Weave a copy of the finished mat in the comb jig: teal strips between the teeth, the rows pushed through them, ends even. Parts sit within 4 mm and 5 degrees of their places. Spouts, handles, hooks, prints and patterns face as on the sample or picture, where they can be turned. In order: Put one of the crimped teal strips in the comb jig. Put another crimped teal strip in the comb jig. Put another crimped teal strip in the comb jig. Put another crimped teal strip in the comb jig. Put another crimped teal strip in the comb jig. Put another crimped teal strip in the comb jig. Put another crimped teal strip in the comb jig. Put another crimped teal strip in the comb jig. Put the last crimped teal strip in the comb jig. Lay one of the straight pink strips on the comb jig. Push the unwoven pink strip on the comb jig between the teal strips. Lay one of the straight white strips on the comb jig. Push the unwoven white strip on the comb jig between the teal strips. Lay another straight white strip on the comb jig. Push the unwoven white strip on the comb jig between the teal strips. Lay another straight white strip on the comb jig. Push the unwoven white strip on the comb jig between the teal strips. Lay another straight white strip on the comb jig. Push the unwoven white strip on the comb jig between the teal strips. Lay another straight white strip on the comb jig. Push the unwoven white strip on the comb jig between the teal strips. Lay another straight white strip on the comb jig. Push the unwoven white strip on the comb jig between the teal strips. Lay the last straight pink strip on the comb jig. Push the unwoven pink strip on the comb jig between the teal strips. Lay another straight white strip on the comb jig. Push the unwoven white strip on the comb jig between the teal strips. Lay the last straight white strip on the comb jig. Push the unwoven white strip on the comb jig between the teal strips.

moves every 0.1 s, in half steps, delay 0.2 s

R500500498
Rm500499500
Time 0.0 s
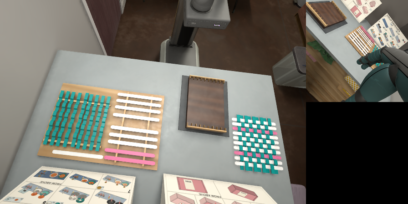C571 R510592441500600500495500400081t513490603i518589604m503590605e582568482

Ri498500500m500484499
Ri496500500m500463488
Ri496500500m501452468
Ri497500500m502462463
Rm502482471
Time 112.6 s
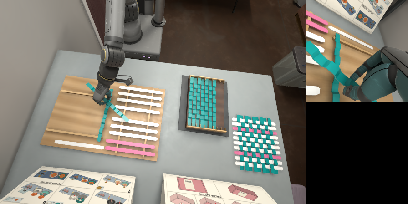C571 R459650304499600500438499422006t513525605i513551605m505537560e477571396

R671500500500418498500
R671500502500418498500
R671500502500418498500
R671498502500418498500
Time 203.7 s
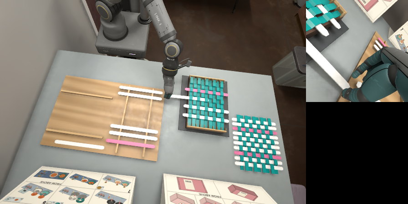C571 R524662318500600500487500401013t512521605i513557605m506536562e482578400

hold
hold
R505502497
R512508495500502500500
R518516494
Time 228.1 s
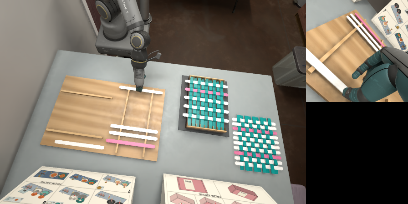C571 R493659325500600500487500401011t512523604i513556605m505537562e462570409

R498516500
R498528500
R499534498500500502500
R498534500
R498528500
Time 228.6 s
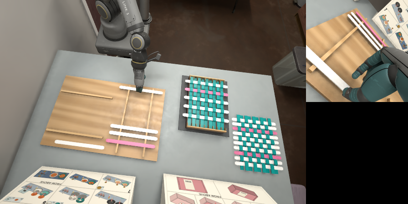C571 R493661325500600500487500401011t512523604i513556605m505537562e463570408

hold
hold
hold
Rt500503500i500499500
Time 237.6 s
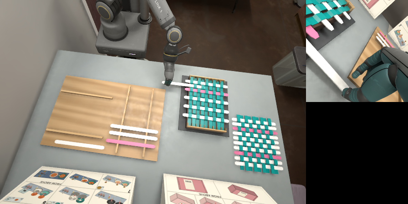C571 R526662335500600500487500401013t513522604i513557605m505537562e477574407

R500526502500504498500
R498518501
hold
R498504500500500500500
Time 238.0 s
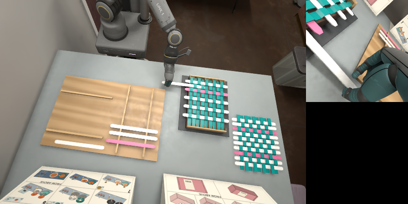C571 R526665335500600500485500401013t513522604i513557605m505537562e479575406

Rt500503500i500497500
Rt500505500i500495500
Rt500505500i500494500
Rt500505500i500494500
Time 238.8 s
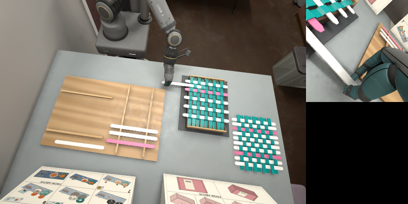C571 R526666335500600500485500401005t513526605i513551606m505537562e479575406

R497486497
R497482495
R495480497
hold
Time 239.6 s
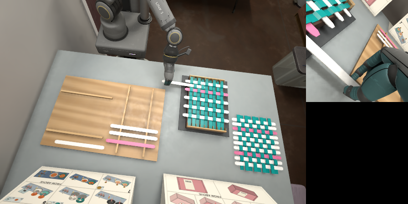C571 R526663335500600500485500401006t513526604i513551605m505537561e478575406

R520500493
R537500491
R550500490
R560498490
R566498490
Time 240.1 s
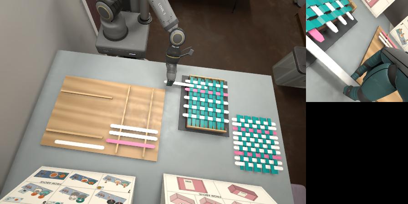C571 R528663334500600500485500401006t513526604i513551605m505537561e479576406

R568498490
R565500489
R552500490
R539498493
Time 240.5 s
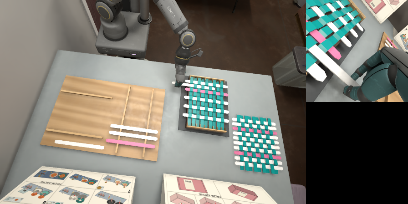C571 R539663333500600500484500401006t513526604i513551605m505537561e485580403

R522498495
hold
hold
hold
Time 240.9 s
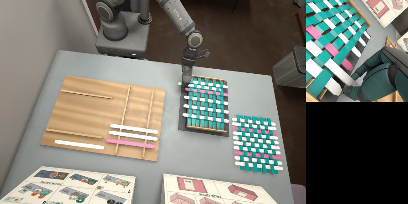C571 R546663332500600500485500401006t513526604i513551605m505537561e490583401

hold
Rt500501500
Rt500501500i500499500
Rt500499500i500501500
Rt500498500i500502500
Rt500497500i500503500
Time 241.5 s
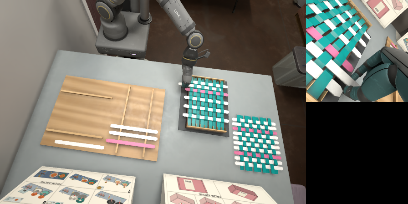C571 R546663332500600500485500401006t513525604i513551605m505537561e490583401

Rt500497500i500504500
Ri499505500m500500501
hold
hold
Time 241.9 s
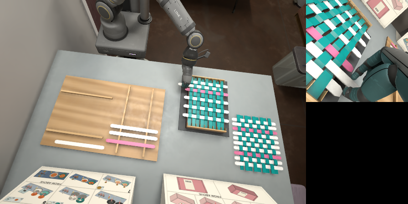C571 R546663332500600500485500401010t512523604i513554605m505537561e490583401

Rt500499500i500501500
R489500501500496500500
R474504504498486500500
R458506510498484500500
R447506515498486500500
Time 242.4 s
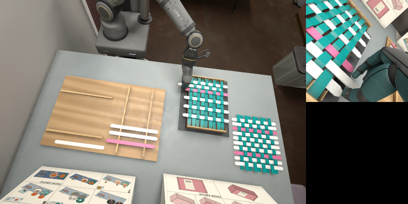C571 R546663332500600500485500401013t512522604i512557605m505537562e490583401

R449506524500492500500
R461504531
R480502532
R498500524
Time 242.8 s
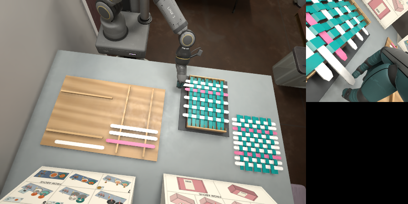C571 R539664334500600499492499400014t512521604i513557605m505537562e485579404

R514500512
R524498502
R534498496
R539496493
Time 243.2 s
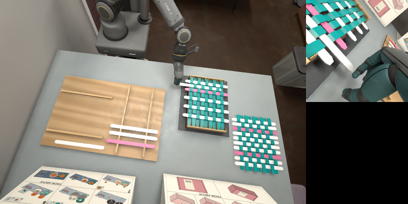C571 R537665338500600499493499400014t512521604i513557605m505537562e483577406

R539496493
R534498494
R524498496
hold
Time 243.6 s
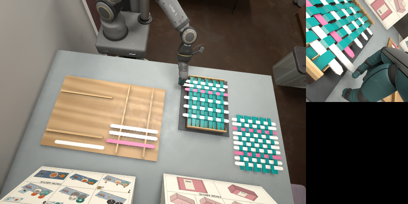C571 R543664337500600500493500400014t512521604i513557605m505537562e486580404

hold
hold
hold
R492492500t500503500i500498500
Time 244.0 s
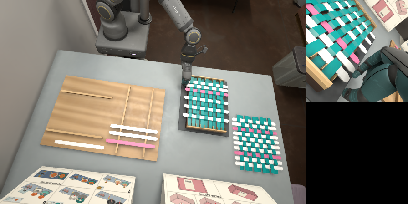C571 R546664337500600500493500400014t512521604i513557605m505537562e488581404

R482482499t501507499i501494499m500500498
R467464494t500502500i500498500m500499500
R449448481m500500501
R425444452500502500500i500502501
R404448422t500498500
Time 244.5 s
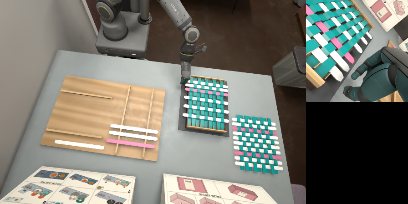C571 R544661337500600499493499400008t513525604i513554605m505537561e486580404

R386464395500504500500i500501500
R379476381500504500500
R376488372500504500500
R375494367500504500500
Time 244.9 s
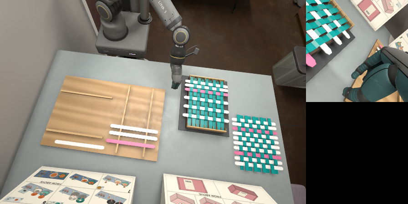C571 R530654325500600500492500400011t513523604i513556606m505537563e479576403

R373498365500504500500
R375500365500504500500
R375502367500504500500
R378508370
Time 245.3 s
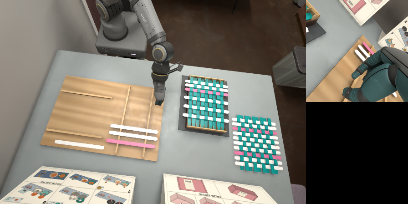C571 R514653307500600500490500401011t513523604i513556605m505537563e475577396

R388518381498504500500
R404528397
R431534429
R457534456
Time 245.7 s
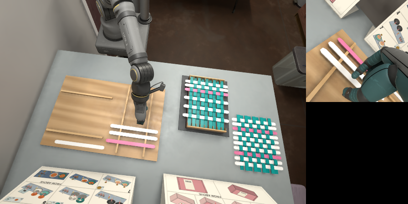C571 R493655285500600501487500401011t513523604i513556605m505537563e471583383

R478524480
R490514491
hold
hold
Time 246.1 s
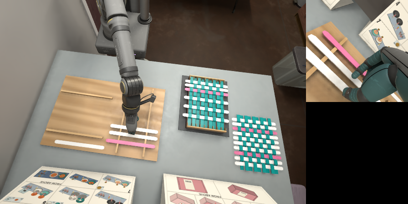C571 R487660277500600500487500401011t513523604i513556605m505537563e469588376

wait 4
R500498502
hold
hold
hold
R498508501
R496516501502500500500
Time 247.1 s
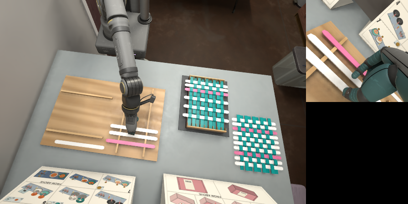C571 R487660277500600500487500401011t513523604i513556605m505537563e469588376

R496526501
R496532501
R498530501
R498526500
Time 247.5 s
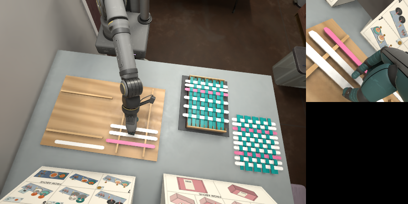C571 R486662277500600500487500401011t513523604i513556605m505537563e469589375

hold
hold
hold
Rt500502500i500498500
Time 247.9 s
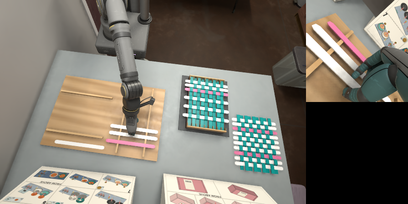C571 R486666277500600500487500401011t513523604i513556605m505537563e469590374

Rt500504500i500495500
Rt500504500
Rt500504500i500495500
Rt500504500i500495500
Rt500499500i500499500m500500499
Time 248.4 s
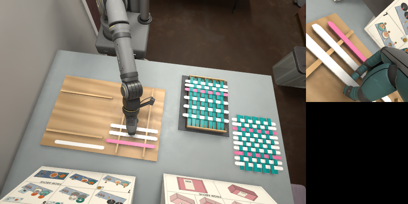C571 R486666277500600500487500401006t513526604i513552605m505537563e470591374

Ri500499499
R498494501
R498486501t500503499i500498499m500499499
R498474501
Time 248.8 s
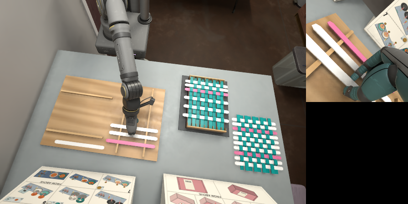C571 R486666277500600500487500401007t512525605i513551605m505537562e470591374

R500466500
R500464500m500500499
R500468500
R498478500
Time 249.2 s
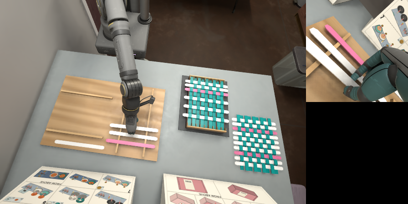C571 R486663277500600500487500401006t512525604i513551605m505536561e469589375

hold
hold
hold
hold
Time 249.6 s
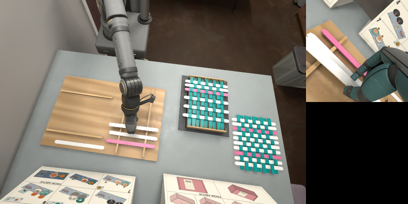C571 R486660277500600500487500401006t512526604i513551605m505537561e468589376

R501488504
R509478513
R526468535502502499500
R547466559
R572470590504502499500
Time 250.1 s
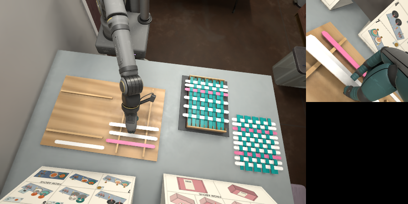C571 R487658278500600500487500401006t512526604i513551605m505537561e468588376

R591478612504502499500
R602488627506502500500
R606494634
R608504635506500500500
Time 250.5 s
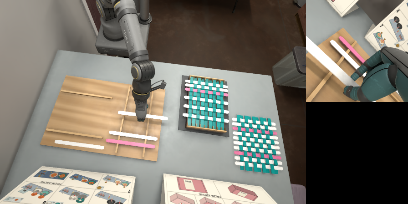C571 R496654289500600502486502401006t512526604i513551605m505537561e471582385

R607512632506500500500
R594526619
R578538598506502500500
R553544567
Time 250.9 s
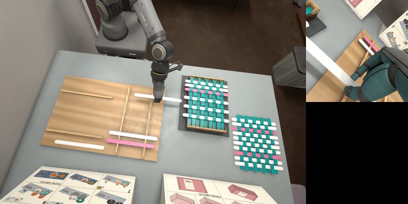C571 R515654312501600505485505401006t512526604i513551605m505537561e475577396

R530542538
R512530517
hold
R500504502
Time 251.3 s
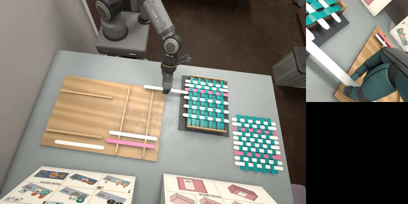C571 R523661323501600507485507401006t512526604i513551605m505537561e478577400

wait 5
R497498497
hold
hold
hold
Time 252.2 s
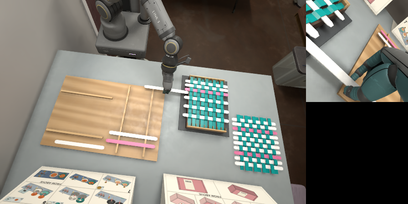C571 R524662324501600507485507401006t512526604i513551605m505537561e479577400

hold
R503502497
R509506496
R516508496
R522506495
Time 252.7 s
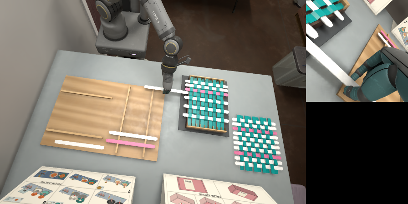C571 R524662324501600507485507401006t512526604i513551605m505537561e479577400

R524504496
R526504496
R526504496
R526500496
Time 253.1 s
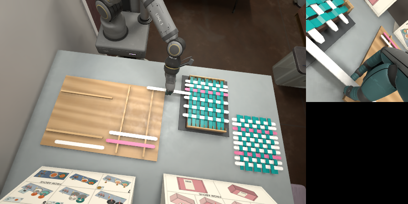C571 R527663323501600507485507401006t512526604i513551605m505537561e481579398

R526498496
R526496496
R524496496
R526498496
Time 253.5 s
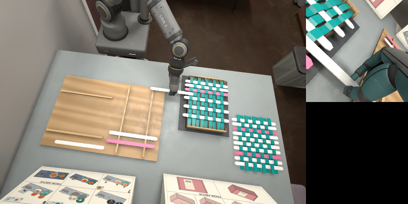C571 R531663322501600507485507401006t512526604i513551605m505537561e483581397

R526498494
R526500494
R533500494
R536498495
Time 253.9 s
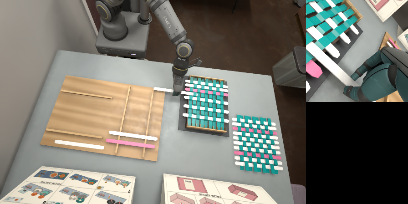C571 R536663322501600507485507401006t512526604i513551605m505537561e486583396

R538500495
R536500495
R524500496
R513500497
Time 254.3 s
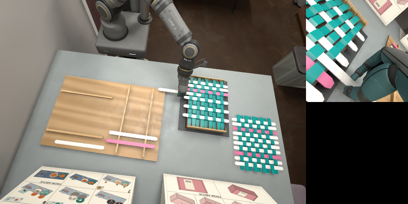C571 R541663321501600507485507401006t512526604i513551605m505537561e489585395

hold
hold
hold
R498498500
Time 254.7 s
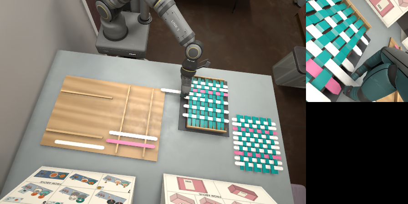C571 R544663321501600507485507401006t512526604i513551605m505537561e490587394

Rt501502500
Rt500501500i500499500
Rt500499500i500501500
Rt500498500i500502500
Rt500498500i500502500
Rt500497500i500503500
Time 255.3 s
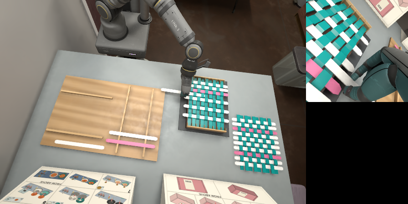C571 R544663321501600507485507401006t513525604i513551605m505537561e491587394

Ri500505500m500500501
hold
hold
Rm500500501
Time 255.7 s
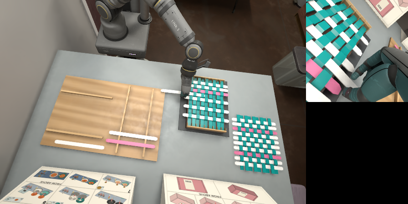C571 R544663321501600507485507401011t512522604i513554605m505537561e491587394

R496498499
R492494500
R481490501498498500500
R455488507496498501500
R429490513492498500500
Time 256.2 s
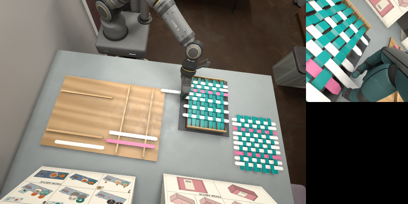C571 R544663321501600507485507401013t512522604i513557605m505537562e490587394

R409494516492498500500
R405496517492498500500
R418498514494498500500
R439498512494498500500
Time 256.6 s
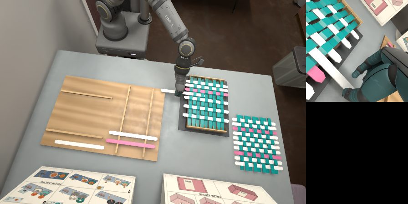C571 R536662322501600504486504401013t512522604i513557605m505537562e485582398

R463498507
hold
hold
hold
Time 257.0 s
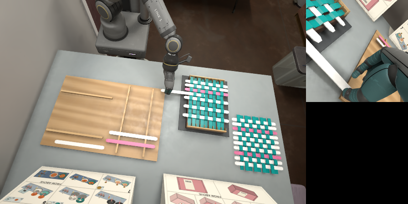C571 R525661324501600500487500401013t512522604i513557605m505537562e479577402

R498500500
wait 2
R500506500500502502500
R500512500500504502500
R502518500
R500522500502504500500
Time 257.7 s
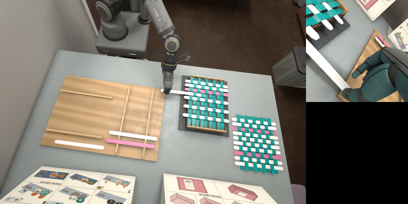C571 R524662324501600500487500401013t512522604i513557605m505537562e479576402

R500520500
R498518500
R498512500
hold
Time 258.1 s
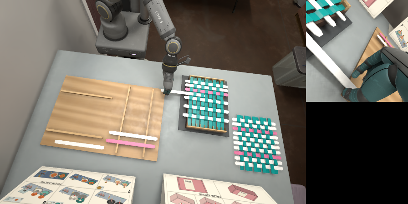C571 R524664324500600500485500401013t512522604i513557605m505537562e481578401

hold
Rt500503500i499498500
Rt501505500i500496500
Rt500505500i500496500
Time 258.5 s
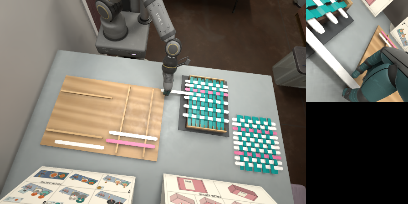C571 R524666324500600500485500401013t512522604i513557605m505537562e482578401

Rt500504500i500495500
Rt500504500i500495500
Rt500504500i500495500
R498498500t500500499i500499500
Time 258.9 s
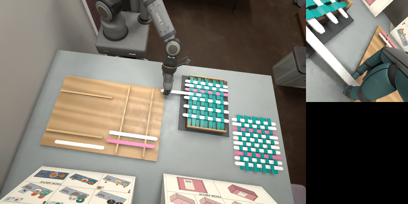C571 R524666324500600500485500401007t513526604i513554605m505537562e482578401

R498492500t500500499m500500499
R497486497i500500499
R497482497
R497480497t500502500i500498499
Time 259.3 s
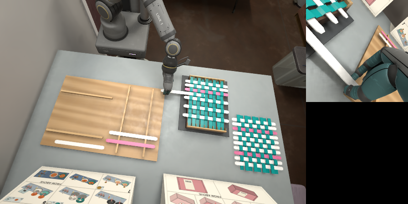C571 R524666324500600500485500401006t513526604i513552606m505537562e482578401

Rm500500499
hold
hold
R498498500
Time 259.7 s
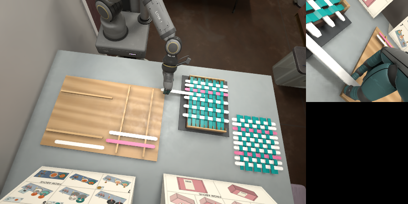C571 R524664324500600500485500401006t513526604i513552605m505537561e481578401

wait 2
R507498498498500500500
R519498497
R536500495
R551500492
